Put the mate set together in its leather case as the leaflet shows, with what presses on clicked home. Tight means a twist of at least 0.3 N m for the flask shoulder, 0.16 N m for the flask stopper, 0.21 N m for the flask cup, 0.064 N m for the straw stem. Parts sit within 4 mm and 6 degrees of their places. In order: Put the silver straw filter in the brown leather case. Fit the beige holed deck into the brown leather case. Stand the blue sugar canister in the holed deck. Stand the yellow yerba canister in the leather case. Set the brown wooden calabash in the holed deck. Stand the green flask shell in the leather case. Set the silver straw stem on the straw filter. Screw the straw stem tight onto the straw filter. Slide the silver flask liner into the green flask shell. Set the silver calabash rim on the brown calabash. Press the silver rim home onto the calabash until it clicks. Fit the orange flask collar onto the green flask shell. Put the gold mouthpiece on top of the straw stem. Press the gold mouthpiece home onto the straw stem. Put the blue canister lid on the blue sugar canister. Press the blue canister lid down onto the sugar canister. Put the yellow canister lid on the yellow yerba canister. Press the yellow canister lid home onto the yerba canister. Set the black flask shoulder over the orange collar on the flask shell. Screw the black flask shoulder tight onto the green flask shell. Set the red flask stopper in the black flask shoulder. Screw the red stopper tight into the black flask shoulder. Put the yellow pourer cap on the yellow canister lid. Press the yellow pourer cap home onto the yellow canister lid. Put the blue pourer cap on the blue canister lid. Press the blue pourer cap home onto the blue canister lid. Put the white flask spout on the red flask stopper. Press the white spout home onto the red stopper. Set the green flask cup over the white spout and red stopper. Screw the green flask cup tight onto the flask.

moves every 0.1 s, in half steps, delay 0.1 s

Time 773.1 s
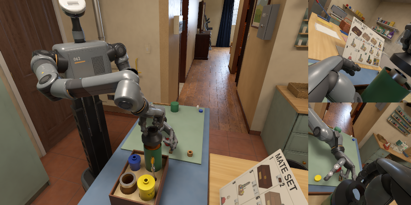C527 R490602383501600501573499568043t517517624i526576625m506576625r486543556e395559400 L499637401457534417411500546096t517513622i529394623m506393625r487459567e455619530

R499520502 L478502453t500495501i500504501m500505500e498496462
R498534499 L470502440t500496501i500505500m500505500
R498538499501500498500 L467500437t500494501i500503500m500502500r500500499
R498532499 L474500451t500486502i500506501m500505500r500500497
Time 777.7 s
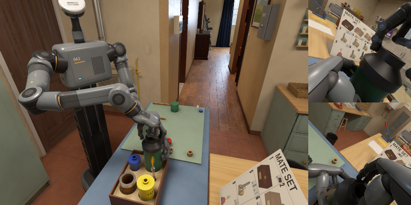C527 R489611383500600499600500509056t517510623i527583625m506584625r487540567e379568394 L490637384457534417411499546072t517498624i528409625m506410624r487458557e450617515

R503496497500416500500i500495500m500495500
R504498500501430498500t500504500i500499500m500495500
R502500501500442500500t500504500i500501500m500499500
R501500498500448500500t500499500i500499500m500499500
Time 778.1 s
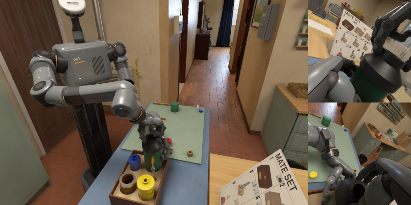C527 R490611383501600500578499563048t517515623i527579625m506578625r487540567e393563400 L491637384457534417411499546072t517498624i528409625m506410624r487458557e450617515

R503498499500458500500t500504500i500496500m500497499r500500499
R503500503500478500500t500511499i499493500m500494499r500500497
R503500503t501516498i499492499m500492498
R500500500r500500497
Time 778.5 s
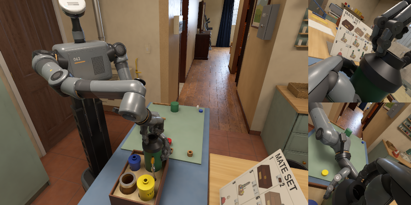C527 R490611383501600501560499580045t517515624i526577625m506577624r487540565e403557406 L491637384457534417411499546072t517498624i528409625m506410624r487458557e450617515

Rt501517497i499492499m500492498r500500497 L498504499
Rr500500497
Rr500500497
R502500501499508502500r500500497
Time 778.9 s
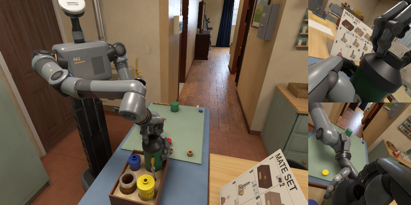C527 R490611383501600501560499580044t517516623i526577625m506576624r487540561e403557406 L491637384457534417411499546072t517498624i528409625m506410624r487458557e450617515

R501500498499528502500
R497500497500544500500r500501498e426532451
R494502495501550498500
R495502498500558500500
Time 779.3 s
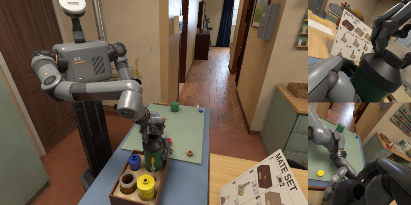C527 R490611383500600500577500563044t516516623i526577625m506576624r487541558e390563398 L491637384456534417411499546072t517498624i528409625m506410624r487458557e450617515

R498502499500576500500r500501499
R500504504500590500500e436536482
R498502504500596500500e459558503
R499502502500600500500
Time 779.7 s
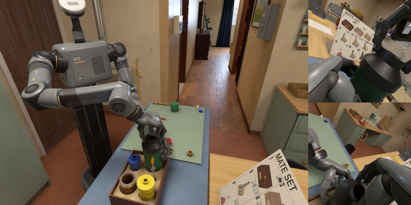C527 R489611383500600500600500509044t516516623i526577625m506577624r487542557e377572395 L490637384456534417411499546072t517498624i528409625m506410624r487458557e450617515

R501502503500602500500
R503502503499604502500
R504502502501604503500
R504502502501602503500t504516498r500501499
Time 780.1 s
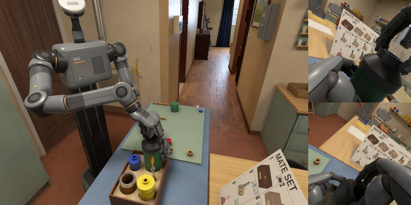C527 R490611384501600501577500437044t515516623i526577625m506577624r487542557e382578400 L490637384456534417411499546072t517499624i528410625m506410624r487458557e450617515

R504502502499602502500
R504502502498602504500t503511499i500494499m500494499e586486552
R504502500500602504500t500502500i500499500m500499500r500499501
R503502499501590503500t499499500i500501500m500501500e582458552
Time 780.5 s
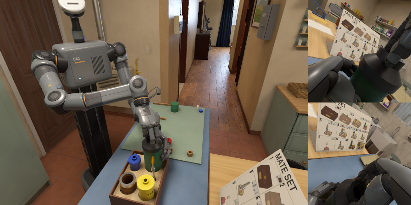C527 R490611383502600500511500401045t516516624i526577625m506577624r486543556e399576411 L490637384456534417411499546072t517498624i528409625m506410624r487458557e450617515

R500500500501552503500t499499500i500502500m500502500
R499500497499504502500t500498500i500502500m500502500
R497500501500452500500t501498500i500502500m500502500
R497500503500414500500t501494500i501506500m500506500r500499502
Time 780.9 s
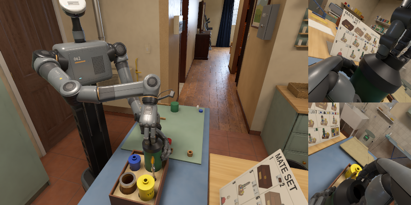C527 R491611383501600500483500401049t515514624i527579625m506580624r487542557e404572413 L491637384456534417411499546072t517498624i528409625m506410624r487458557e450617515

R497502503499400502500t501492500i501508500m500510500r500499505
R497502501499400502500m500508500r500498506
R498500499502400501500m500503500r500499506
R498500499502398501500r500500504e436488462
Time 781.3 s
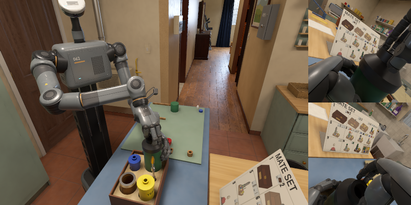C527 R490611384500600500559500419066t516506624i527588625m506589625r487540563e383576399 L490637384456534417411499546072t517498624i528409625m506410624r487458557e450617515

R499500497501398498500m500499500r500500503
R498498495501400498500t501504500i500497500m500496500r500500502
R500498496500402500500t501505500i500496500m500495500
R502498495500404500500i500496500m500495500
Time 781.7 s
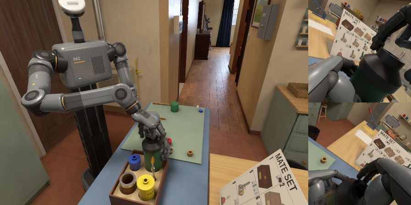C527 R489611384500600499599500483062t517508624i527586625m506587625r487540566e377571394 L490637384457534417411499546072t517498624i528409625m506410624r487458557e450617515

R502498495502404501500t500504500i500496500m500495500
R502498496503408499500t500504500i500495500m500495500
R503498499503424499500t500504500i500495500m500495500
R504498500500440500500t500504500i500495500m500495500
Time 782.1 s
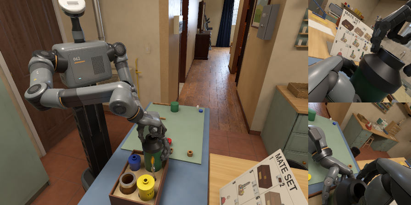C527 R489611383501600500586499551052t517513624i527581625m506581625r487540567e388565398 L490637384457534417411499546072t517498624i528409625m506410624r487458557e450617515

R504498502500448500500t500504500i500495500m500501500
R502500501500454500500t500504500i500495500m500502500
R502500501500470500500t499502500i500499500m500498500
R503500503t499508499i500496499m500494499r500501498
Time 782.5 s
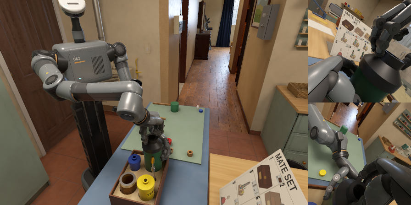C527 R490611383501600501562499579048t518514624i526577625m506580625r487540567e403558406 L491637384457534417411499546072t517498624i528409624m506410624r487458557e450617515

Rt500515498i500494499m500491498r500500497
Rt500517497i500493499r500500497
Rt500517497i499492499m500492498r500500497
Rr500500497
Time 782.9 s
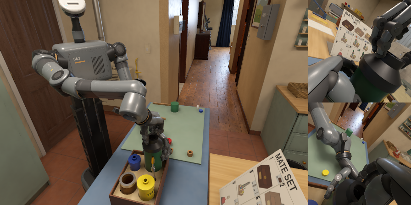C527 R490611383501600501560499580044t518515624i526576625m506577624r487540564e403557407 L491637384457534417411499546072t517498624i528409624m506410624r487458557e450617515

R502500501500504500500r500500497
R501500498499520502500r500500497
R499500497499540502500
R495500496500548500500r500501497
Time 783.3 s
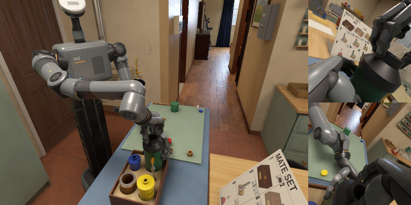C527 R490611383500600500565500576044t516516623i526576625m506577624r487540560e400560404 L491637384457534417411499546072t517498624i528409624m506410624r487458557e450617515

R495500496501552498500e430522461
R498502499498568499500
R499502502500584500500r500501499e430530475
R498502504500594500500e449544492
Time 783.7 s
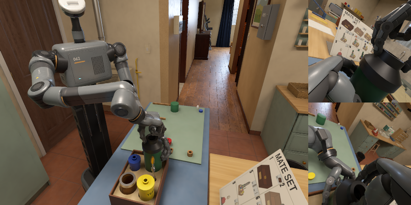C527 R490611383500600500594500534044t516516623i526576625m506577624r487541557e380568395 L491637384456534417411499546072t517498624i528409624m506410624r487458557e450617515

R499502502500598500500
R500502500500598500500
R502502501499600502500t504516498r500501500
R504502502499602502500
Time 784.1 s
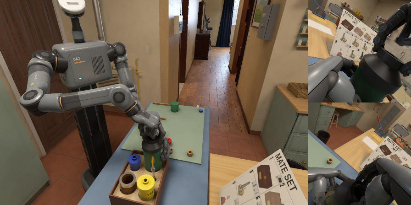C527 R490611384501600501592499462044t515516623i526576625m506577624r487542557e378575396 L490637384456534417411499546072t517498624i528409625m506410624r487458557e450617515

R504502502499602502500
R502502501499602502500
R502502501501602503500t503514498e580490545
R503500499501604503500t501506499i500497499m500496499
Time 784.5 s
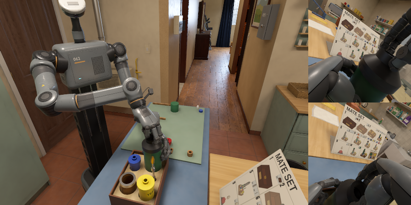C527 R490611383502600501540500408044t517517624i526576625m506577624r486543557e391576404 L490637384456534417411499546072t517498624i528409625m506410624r487458557e450617515

R503502499501602503500t499500500i500501500m500501500e592464559
R502500501498572504500t500499500
R498500499t500498500i500501500m500501500
R496500498501476503500t500497500i500502500m500501500e478500477
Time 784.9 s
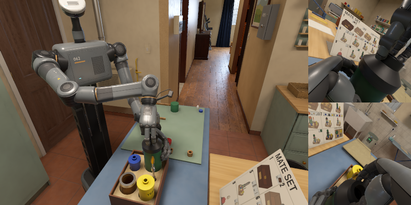C527 R491612383501600500480500402047t516515624i526578625m506580624r486543557e405571413 L491637384456534417411499546072t517498624i528409624m506410624r487458557e450617515

R497500501502430501500t500496500i500504500m500503500
R495502502500406500500t500491500i501509500m500509500r500498504
R495500502500400500500r500499505
R497500501500398500500t501495500m500505500r500499505
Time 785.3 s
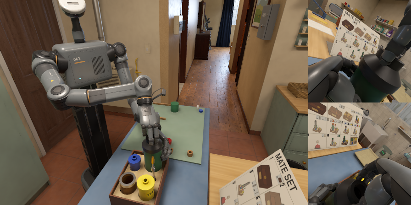C527 R490612383501600500524500403056t516510624i527583625m506584624r487542558e393573404 L491637384457534417411499546072t517498624i528409624m506410624r487458557e450617515

R500500500500398500500m500501500r500499505
R499500497500400500500r500499504
R498500495500400500500t500502500i500499500m500499500r500499504
R500498496503402499500t500505500i499495500m500495500
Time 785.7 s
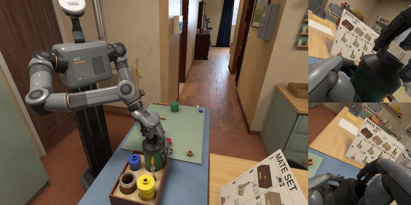C527 R489612384500600500590500456066t517505624i527588625m506589624r487541565e377572395 L491637384457534417411499546072t517498624i528409624m506410624r487458557e450617515

R502496496503406499500t500505500
R502498495500408500500t500505500i500495500m500495500
R502498495500408500500t500504500i500495500m500495500
R502498496502416501500t500504500i500495500m500495500
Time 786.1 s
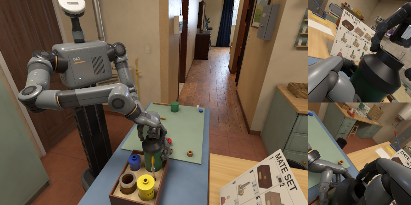C527 R489612383500600499597500526055t517511624i527582625m506583624r487540567e382566395 L491637384457534417411499546072t517498624i528409624m506410624r487458557e450617515

R503498499501432498500t500504500i500495500m500495500
R503500499500444500500t500504500i500501500m500495500
R503500499500450500500t500504500i500501500m500495500
R502500501500456500500t499500500i500499500m500499500 Lt499485501m500508500r500499499
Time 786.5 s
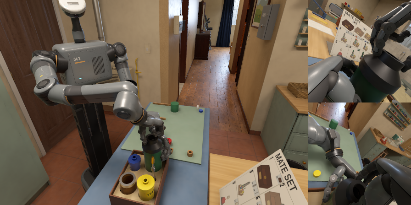C527 R490611382501600500572499570047t517515624i527580625m506578625r487540567e397561402 L491637384457534417411499546072t517498624i528409624m506410624r487458557e450617515

R501500503499476502500t500506499i500495500m500497499r500500499
R501500503t500513498i499492499m500495498r500500497
Rt501517497i499492499m500494498
R500500500500500500500t501516498i500494499r500500497
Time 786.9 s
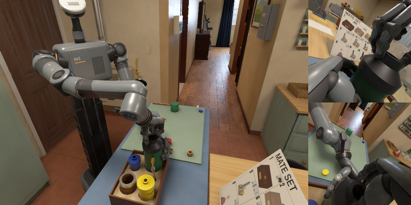C527 R490611383500600500561500580045t517516623i526577625m506577624r487540565e404557407 L491637384457534417411499546072t517499624i528410625m506410624r486457556e450617515

Rt501517497i499492499m500492498r500500497
Rr500500497
R502500501500506500500t502524495i499489498m500489497r500500497 Lt500476499i499511501m500511499r500501501
R499500497500524500500t504539488i499481496m500482494r500500497 Lt502460495i499520500m500519498
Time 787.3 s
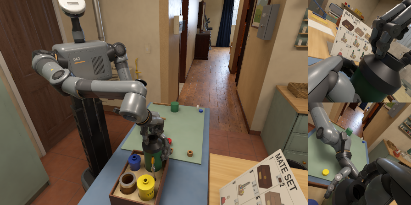C527 R490611383500600500561500579044t517516623i526576625m506576624r487540561e403558406 L491637384457534417411499546072t517499624i528410625m506410624r486457556e450617515

R495500496500542500500t506547482i498477494m500478492 Lt503450491i498525499m500523496
R495500498501548498500m500477492r500501498e422528454 Lt503451490i498525498m500524495
R496500498500558500500t507547482i498476494m500476492 Lt503450490i498526498m500525495
R500502500500576500500r500501499 Lr500499499
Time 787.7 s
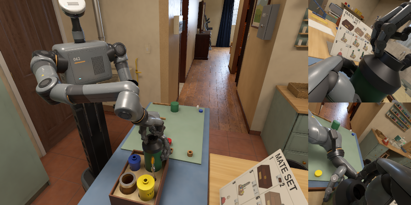C527 R490612383500600500583500556042t515518623i526576624m506576624r487541558e387564397 L490637384456534417411499546070t516497624i528410625m506411625r487458557e450617515

R501502503500588500500r500501499
R499500502500592500500
R499502502500592500500
R502502501500592500500
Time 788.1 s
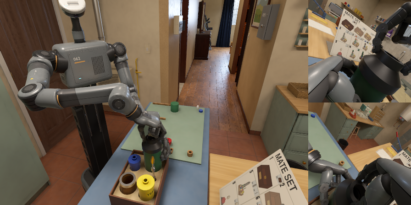C527 R489612383500600501600500494042t514518623i526576624m506576624r487542557e376567393 L490637384456534417411499546070t516497624i527410625m506411625r486457556e450617515

R504502502500592500500t509546481r500501499
R504502502500592500500
R504502502499592502500
R504502500499592502500 Lt505451490
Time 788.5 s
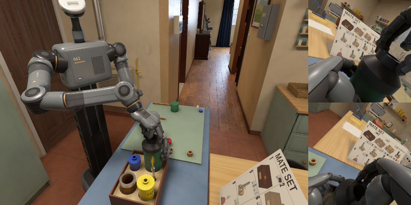C527 R490612384501600501573500431042t515518623i526576625m506577624r486543556e382572397 L490637384456534417411499546070t516497624i527410625m506411625r486457556e450617515

R505500498499572502500e555498529
R503500497499534502500
Rt509546481i498475493m500475491
hold
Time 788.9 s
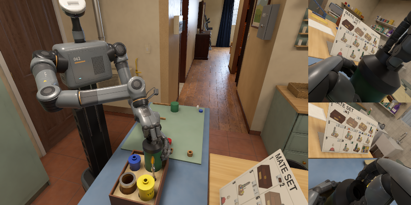C527 R491612383501600500539500408042t515518623i526576625m506577624r486543556e389572400 L491637384456534417411499546070t517497624i528410625m506411625r486457556e450617515

hold
hold
hold
R502500501500524500500
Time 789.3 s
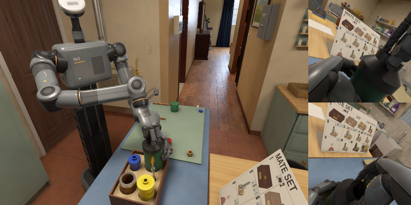C527 R490612383501600500539500408042t516518623i526576625m506576624r486543556e389572400 L491637384456534417411499546070t517497624i528410625m506411625r486457556e450617515

R500500500500548500500
R502500501499556502500
R504500502499552502500
R502500501500532500500
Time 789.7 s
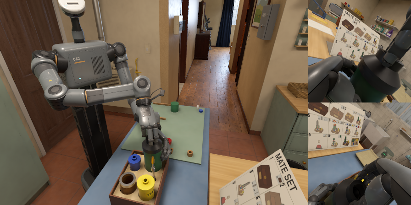C527 R490612383501600500513500401042t516518623i526576625m506576624r486543556e396572405 L491637384456534417411499546070t517497624i528410625m506411625r486457556e450617515

hold
Rt511546481
R499500497
hold
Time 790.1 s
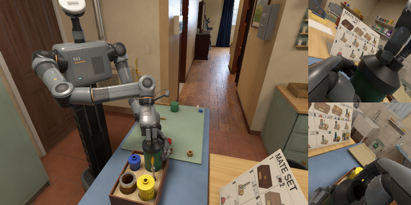C527 R490612383501600500500500400042t515518623i526576624m506576624r486543556e399572408 L490637384456534417412499547070t516497624i527410625m506411625r486457556e451617516

hold
R503498499500498500500t505525494i499487498m500487497
R501498498500492500500t499500500i500499500m500499500
Rt500499500i500501500m500501500
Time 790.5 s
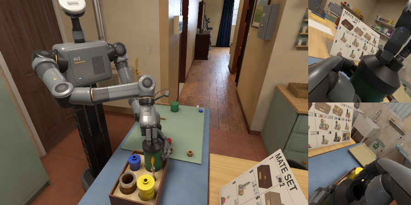C527 R491612383501600500502500400043t516517623i526577625m506577625r486543556e398572407 L491637384456534417412499547070t517497624i528410625m506411625r486457556e451617515

Rt500499500i500502500m500502500
R501500503i500502500m500502500
Rt500499500i500502500m500502500
Rt501492500i501508500m500508500r500499504
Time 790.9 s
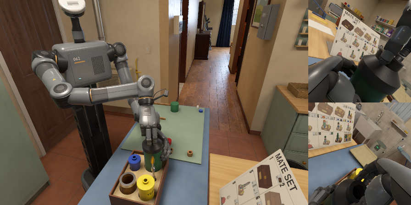C527 R490612383501600500503500400048t515515623i526579625m506580625r486543556e398572407 L491637384456534417411499546070t516497624i528410625m506411625r486457556e450617515

R500500500500494500500t501488500i501513500m500515500r500497506
R499500502500462500500t501492500i501509500m500511500r500497507
R498502504500428500500i500503500m500503500r500499505e437500454
R495502502500410500500i500498500m500497500r500500504
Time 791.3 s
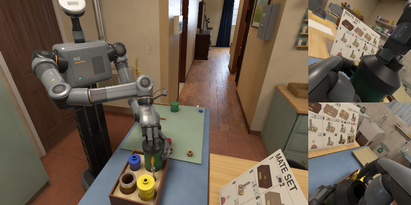C527 R491612384501600500523500403070t516505624i528591625m506592625r487540563e391572402 L491637384456534417411499546070t516497624i527410625m506411625r486457556e450617515

R494500499502402501500t500504500m500498500r500500503
R496500498502398501500t500505500i500496500m500495500r500500502
R499500497501398498500t500505500i500496500m500495500e446480469
R502500496501400498500t500504500i500496500m500495500
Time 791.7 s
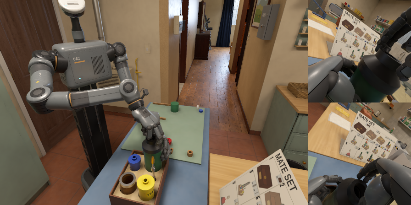C527 R489612384500600500583501444063t517508624i527587625m506588625r487540567e377570394 L491637384456534417411499546070t516497624i528410625m506411625r486457556e450617515

R502498496501406498500t500504500i500496500m500495500e491466485
R503498497501440498500t500504500i500496500m500495500
R505498498501478498500t500504500i500495500m500495500
Rt500504500i500495500m500495500
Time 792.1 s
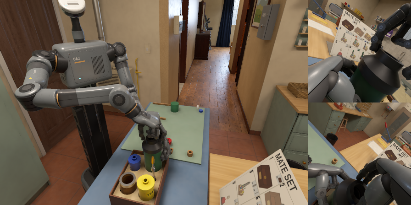C527 R490612383500600500600500495054t517512624i527583625m506582625r487540567e376565392 L491637384456534417411499546070t516497624i527410625m506411625r486457556e450617515

Rt500504500i500495500m500494500 Lt505451490
Rt500499500i500495500m500494500
R501500498500504500500i500495500m500500499
R500500500500530500500t500501500i500499500m500498499
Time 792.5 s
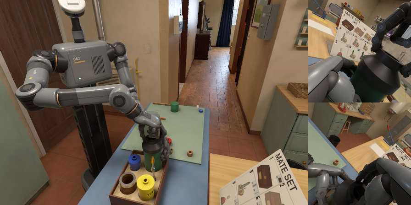C527 R490612384501600500600499497047t517514624i526577625m506578625r487540567e377565393 L491637384456534417411499546070t517497624i527410625m506411625r486457556e450617515

R498500499500558500500t501518498i500493499m500491498r500500499
R498500499500546500500t503536491i499485496m500483495r500500497
R500500500500518500500t506547482i498476493m500476491e501496498
Rt507545483r500500497
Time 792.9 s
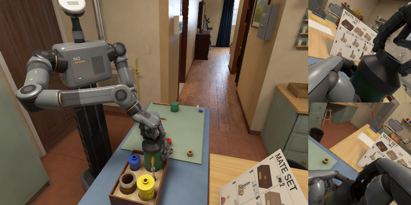C527 R490612384501600500595499468042t514517623i526574624m506577625r487540565e376567393 L490637384456534417411499546070t517497624i528410625m506411625r486457556e450617515

Rt508546482i498476493m500474490r500500497
R501500498500504500500t509546482r500500497
R501500498500530500500r500500497
R501500498500558500500
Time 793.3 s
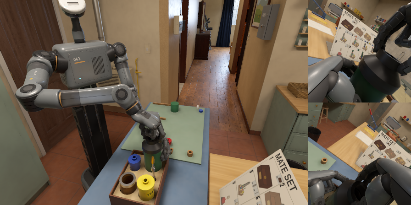C527 R490612384501600500593500463041t513517623i526574624m506577624r487540561e377567393 L490637384456534417411499546070t517497624i528410625m506411625r486457556e450617515

R500500500500546500500t511546482r500501497
hold
R499500497500506500500
Rt515546482r500501499
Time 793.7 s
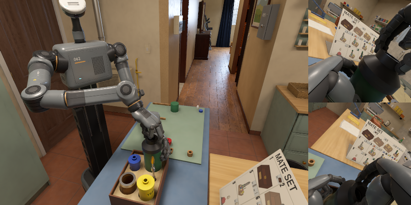C527 R490612384501600500582500442041t510517623i526573624m506577624r487541558e379568394 L490637384455534417412499547070t516497624i528410625m506410625r486457556e451617515

hold
R499500497500506500500
R501500498499526502500
R501500498499546502500
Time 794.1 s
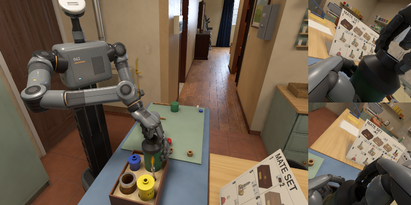C527 R490612384501600501579500439041t512517623i526573624m506577624r487542557e380569395 L490637384455534417412500547070t516497624i528410625m506410625r486457556e451617515

R500500500500536500500t514547481r500501499
hold
R497500497t518547481i498479494m500473491 Lt507451490
R497500497500506500500
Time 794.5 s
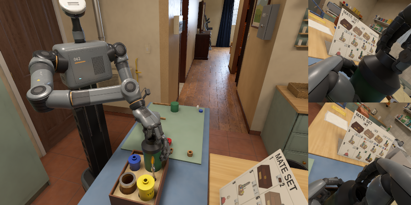C527 R491612384501600500567500426041t510517623i526572624m506577624r486543556e382569396 L490637384455534418412499548070t516497624i527410625m506410625r486457556e452617516

hold
hold
R499502497500500500500t515540487i498483495m500478493 L504504506t506460495i498521499m500521497
R499500497500494500500t506516498i499493499m500491498 L505502509t502484500i499508500m500508499
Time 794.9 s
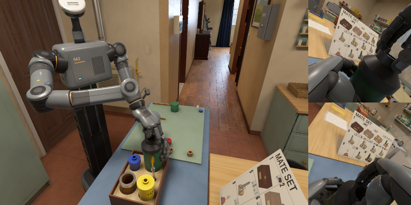C527 R490612384501600500567499426041t511517623i526572624m506577625r486543556e382570396 L490637384454534418412500548070t516497624i527410625m506410625r486457556e452617516

Rt499500500i500501500m500501500 Lt500501500i500499500m500500499
Rt499499500i500501500 Lt500501500m500499500
R501502498t499499499i500502500m500502500 Lt499502500i500498500m500499500
Rt500499499i500502500m500502500 L504500506t499501500i500498500m500498500
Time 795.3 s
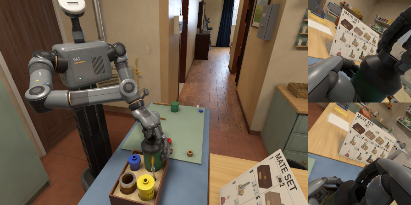C527 R490612383501600500570499428046t511514623i526574624m506579625r486543556e382569396 L490637385456535417412499547075t516499624i528408625m506408625r486457556e451617516

Rt501496499i500505500m500505500r500500501 L509498515t499504500i500495500m500495500r500501501
Rt503491500i501512500m500509500r500499505 L515500529t501509499i501491500m500489500r500501505
Rt504489501i502517500m500512500r500497506 L521500545t501512498i501489499m500487500r500503506
Rt504494501i501509500m500508500r500498507 L527498556i501492498r500502507
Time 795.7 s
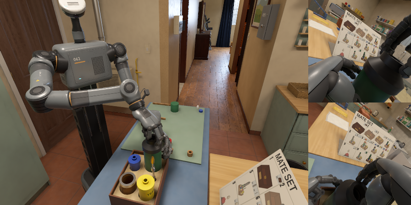C527 R490612383501600500569500428060t513508623i527583625m506586625r487542559e382570396 L493637389457535417411499546090t516506623i529399625m506400625r487458559e452618522

Ri500501500m500502500r500499505 L529500557r500501505
R499496502t501502500m500497500r500500504 L526496549r500500504
R500480500 L518480532
R500464500t500503500i500497500 L512464523501502498500
